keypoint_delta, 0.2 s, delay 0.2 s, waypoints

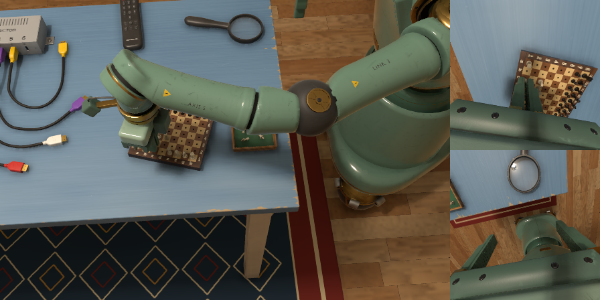R 133 686 735, 0 100 0, -6 0 100, 110. L -159 777 426, 0 100 0, 23 0 97, 4. Camera 1600, -2 88 47, 100 2 0

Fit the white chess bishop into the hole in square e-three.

R500500500500500500500500500 L516474511498500496500500504
